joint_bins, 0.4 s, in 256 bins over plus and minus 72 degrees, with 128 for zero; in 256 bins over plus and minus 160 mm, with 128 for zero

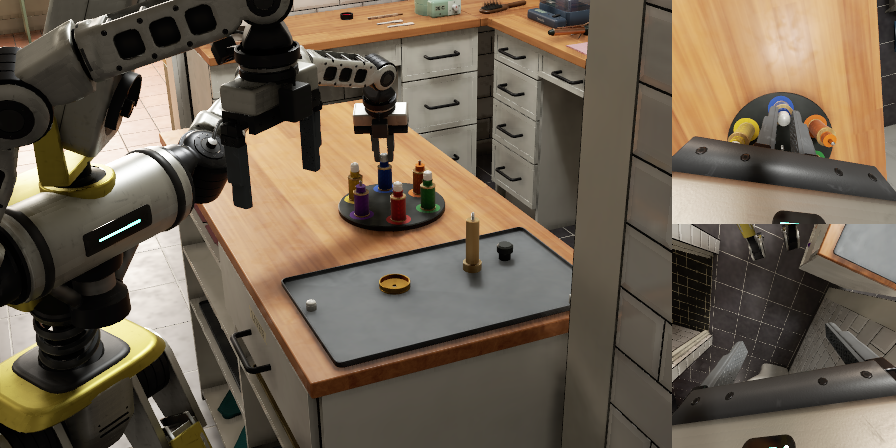R joints 152 -6 -131 52 -18 105 -137, 404 0 431, 0 0 -100, 0 100 0, 110. L joints 56 117 -98 48 117 -62 -132, -21 820 92, -13 25 -96, 87 50 1, 18. Torso joints 390. Base. Camera 1071 -747 848, -56 71 -43, 80 60 -5

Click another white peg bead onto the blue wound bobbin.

128 126 128 125 128 129 128 255 127 129 130 129 127 127 128 0 128 128 128 128
